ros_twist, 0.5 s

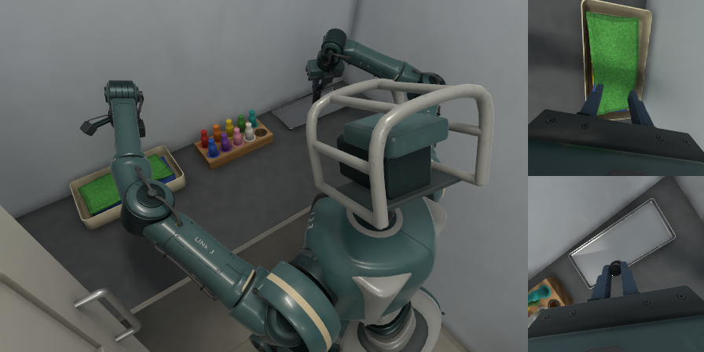R 479 -446 137, 31 -22 -92, -58 -82 0, 18. L 647 189 155, 23 14 -96, 91 -39 16, 44. Base. Camera -73 391 781, 47 -47 -75, -72 -69 -2

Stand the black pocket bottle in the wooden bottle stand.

right_twist: {linear: {x: 0.039, y: 0.154, z: 0.003}, angular: {x: -0.01, y: 0.00, z: 0.16}}
right_gripper: {position: 0.012}
left_twist: {linear: {x: 0.000, y: 0.000, z: 0.000}, angular: {x: 0.00, y: 0.00, z: 0.00}}
left_gripper: {position: 0.044}
cmd_vel: {linear: {x: 0.000, y: 0.000}, angular: {z: 0.000}}
